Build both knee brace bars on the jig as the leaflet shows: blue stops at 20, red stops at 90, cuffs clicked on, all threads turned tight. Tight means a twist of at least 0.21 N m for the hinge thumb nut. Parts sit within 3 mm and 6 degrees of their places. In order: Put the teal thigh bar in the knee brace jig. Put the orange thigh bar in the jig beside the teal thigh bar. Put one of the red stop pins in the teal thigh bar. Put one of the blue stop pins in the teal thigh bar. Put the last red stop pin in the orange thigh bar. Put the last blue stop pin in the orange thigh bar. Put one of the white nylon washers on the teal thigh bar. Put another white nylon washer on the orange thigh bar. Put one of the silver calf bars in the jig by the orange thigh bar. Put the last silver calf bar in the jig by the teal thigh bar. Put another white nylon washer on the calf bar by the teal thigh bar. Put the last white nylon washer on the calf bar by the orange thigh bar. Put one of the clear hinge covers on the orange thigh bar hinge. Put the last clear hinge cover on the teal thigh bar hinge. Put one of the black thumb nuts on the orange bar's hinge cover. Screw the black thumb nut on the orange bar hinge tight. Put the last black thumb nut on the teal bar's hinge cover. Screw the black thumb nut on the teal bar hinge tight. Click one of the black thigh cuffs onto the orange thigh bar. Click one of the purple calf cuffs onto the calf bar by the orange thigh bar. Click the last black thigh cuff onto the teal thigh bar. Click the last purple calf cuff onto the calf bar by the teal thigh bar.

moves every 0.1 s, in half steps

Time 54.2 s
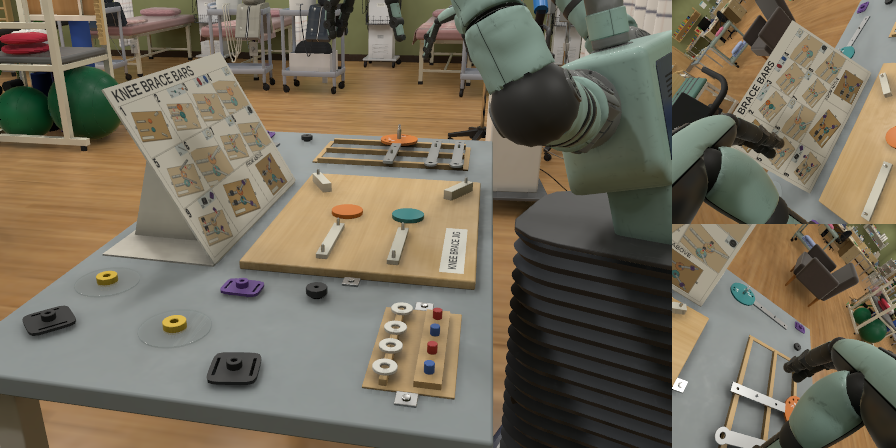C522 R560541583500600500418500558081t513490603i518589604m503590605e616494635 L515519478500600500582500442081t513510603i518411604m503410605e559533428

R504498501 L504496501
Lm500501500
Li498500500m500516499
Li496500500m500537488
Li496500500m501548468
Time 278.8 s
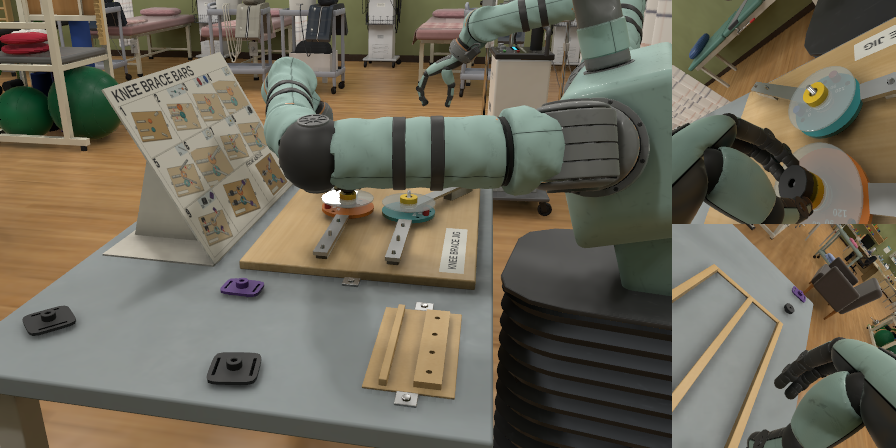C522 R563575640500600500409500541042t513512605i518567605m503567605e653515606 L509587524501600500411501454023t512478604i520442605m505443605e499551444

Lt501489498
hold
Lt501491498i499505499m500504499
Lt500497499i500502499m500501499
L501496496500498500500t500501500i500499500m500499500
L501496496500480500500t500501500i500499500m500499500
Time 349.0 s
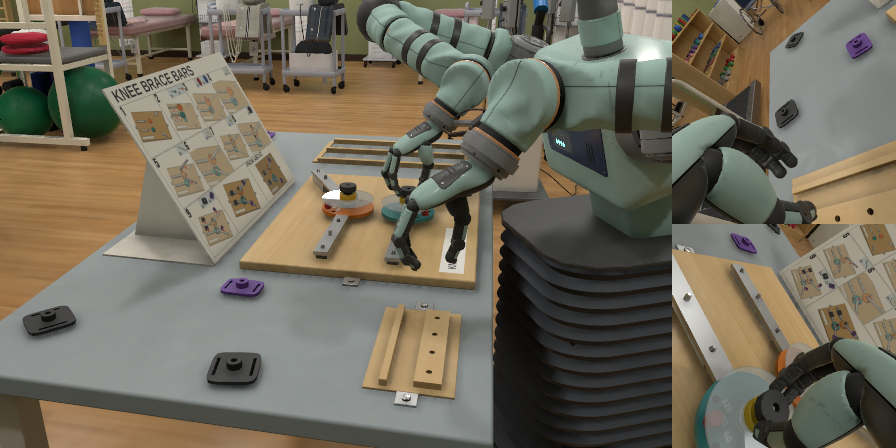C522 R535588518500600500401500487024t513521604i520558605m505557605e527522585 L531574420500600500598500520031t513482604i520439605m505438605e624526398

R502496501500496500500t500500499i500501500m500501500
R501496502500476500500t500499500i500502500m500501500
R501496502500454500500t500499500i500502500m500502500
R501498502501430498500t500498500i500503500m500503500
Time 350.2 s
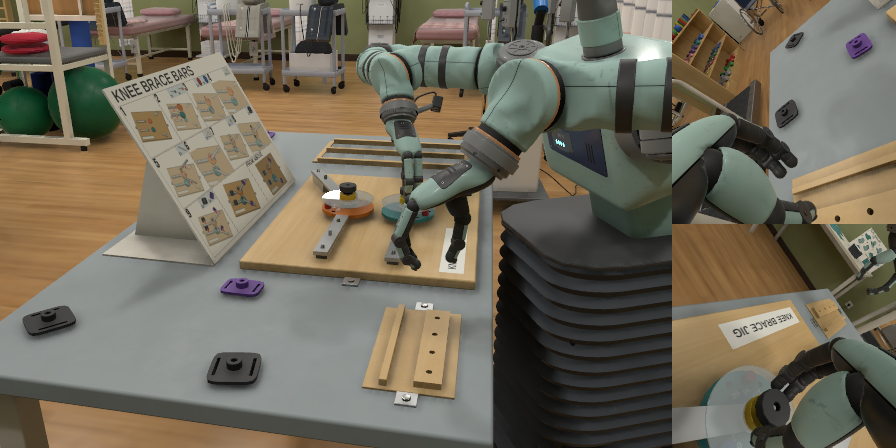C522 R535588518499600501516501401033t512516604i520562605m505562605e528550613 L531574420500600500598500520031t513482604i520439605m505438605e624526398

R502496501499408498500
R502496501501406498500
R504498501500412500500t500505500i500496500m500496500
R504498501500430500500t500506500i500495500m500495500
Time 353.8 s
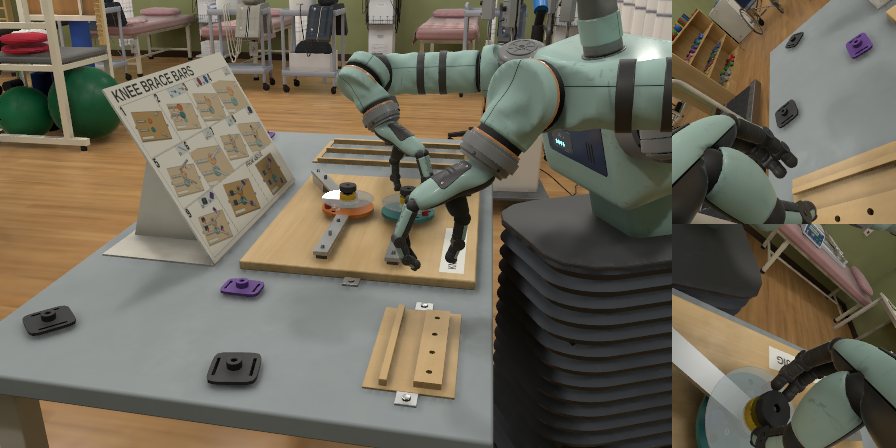C522 R535588518500600500576500435032t512517604i520562605m505561606e525553603 L531574420501600500598500520031t513482604i520439605m505438605e624526398

R504498501500458500500i500495500
R504496501500500500500t500502500i500499500m500498499
R501496502502540501500t501511498i499496499m500496498
R501498504502570501500t502520494i499492498m500492496
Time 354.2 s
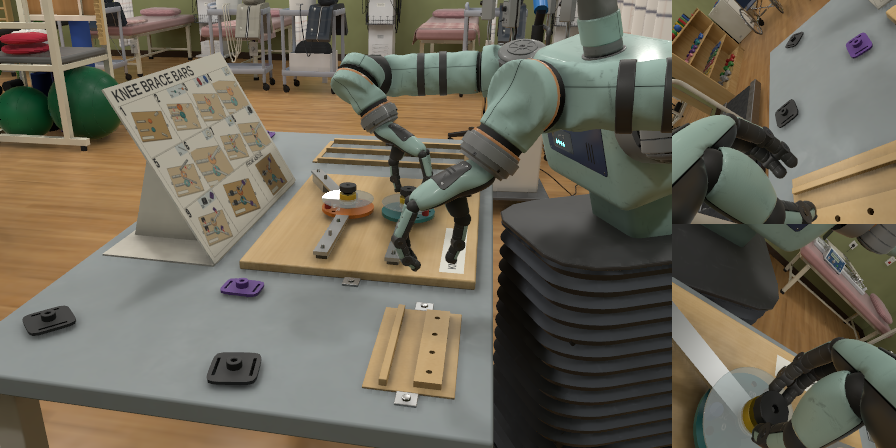C522 R535588518500600500578500438026t512520605i520558605m505558605e525553602 L531574420500600500598500520031t513482604i520439605m505438605e624526398

R501498502500586500500t503522493i499491497m500490496
R501498502498592499500i499490497m499488496
R501496502498594499500t502519494e515478543
R502496501500594500500t502518495i499491498m499489497
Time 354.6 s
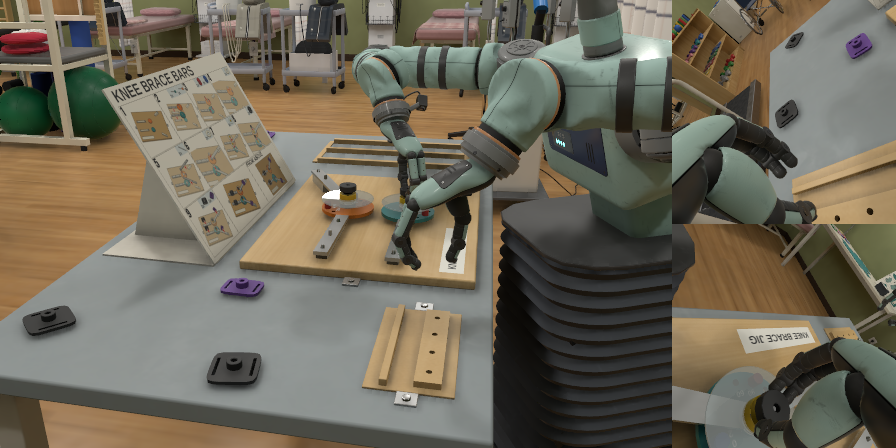C522 R535588518500600501521500402023t513522604i520557605m505557605e528549613 L531574420500600500598500520031t513482604i520439605m505438605e624526398

R502496501500594500500t502517495i499492498m500490497
R503496503499594502500t501515496i499493499m500492498
R504496501499594502500t501513497i499495499m500493498
R502498501500594500500t501510497i499496499m500494498
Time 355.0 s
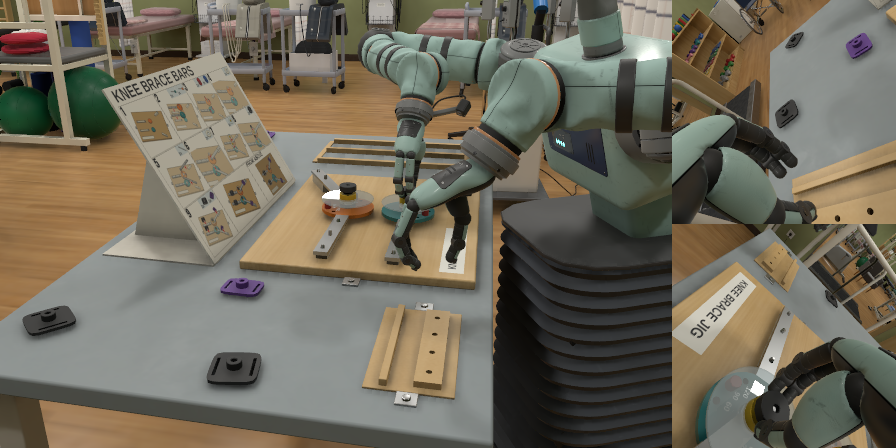C522 R535588518500600501451501413023t512521604i520557605m505558606e527540611 L531574420500600500598500520031t513482604i520439605m505438605e624526398

R502498501500594500500t502508498i499497499m500495498
R502496501499594502500t502507498
R502496501501588502500t502508498
R501496502502570501500t502512497i499496499m499493498
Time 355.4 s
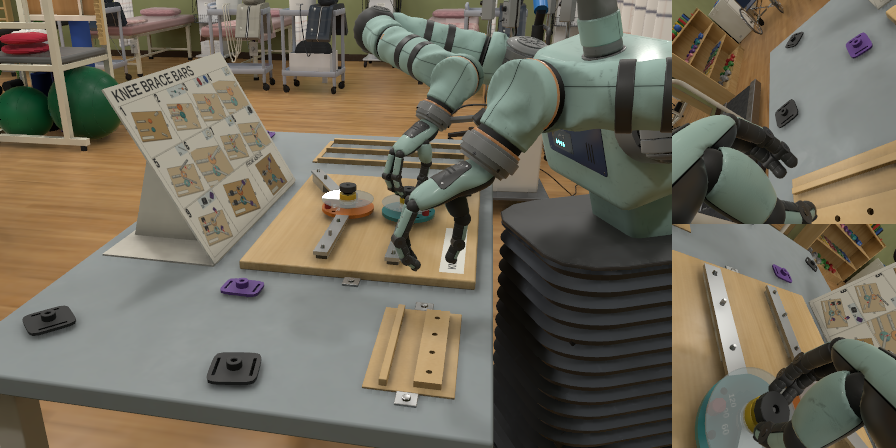C522 R535588518501600499406500465024t512520604i520557605m506557605e526527593 L531574420501600500598499520031t513482604i520439605m505438605e624526398

R501496502502548501500t502516496i499494499m499492498
R501496502502524501500t503519495i499493498m499491497
Rt502515497i499494499m500493498
Rt502511498i500496499m500494498
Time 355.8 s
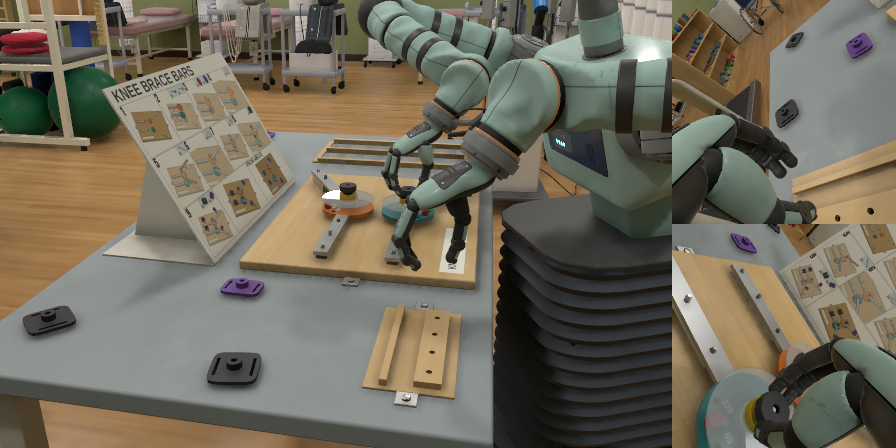C522 R535588518501600500401501487023t512521604i520557605m505557606e527521585 L531574420500600500598500520031t513482604i520439605m505438605e624526398

Rt501510498
Rt501508498i500497499m500495498
Rt501505499i500498500m500497499
Rt500501500i499500500m500499500
R501496502500492500500t500499500i500501500m500501500
R501496502500470500500t500499500i500502500m500502500
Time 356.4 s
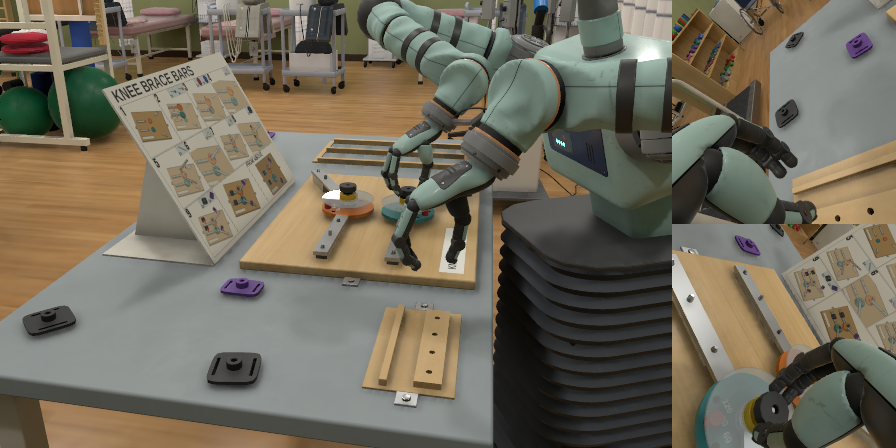C522 R535588518501600500402501481027t512519605i520558605m505558606e527522586 L531574419500600500598500520031t513482604i520439605m505438605e624526398

R503498503500446500500t500498500i500502500m500502500e485566562
R501498502500422500500t500498500i500503500m500503500
R501500502498406499500t500497500i500503500m500503500
R501498504498400499500i500502500m500503500
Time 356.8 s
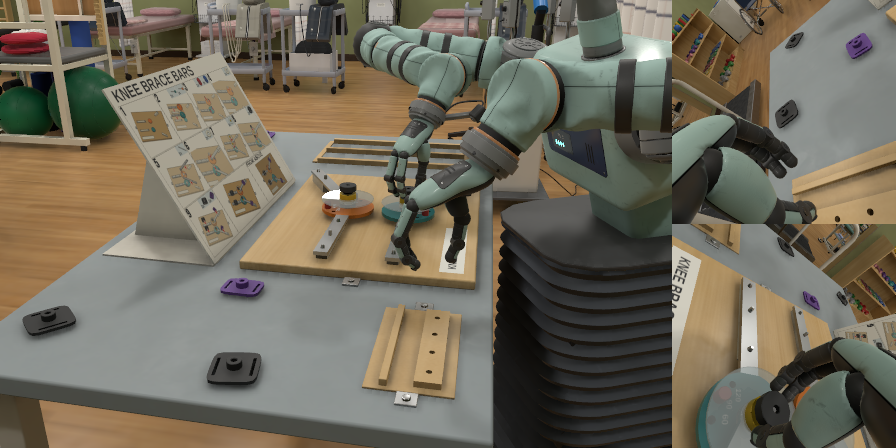C522 R535588518501600501431502427032t512517605i520561605m505562606e525537603 L531574420500600500598500520031t513482604i520439605m505438605e624526398

R501498502498398501500
R501498502498398499500
R499498502498400499500m500500499
R500496500496400499500
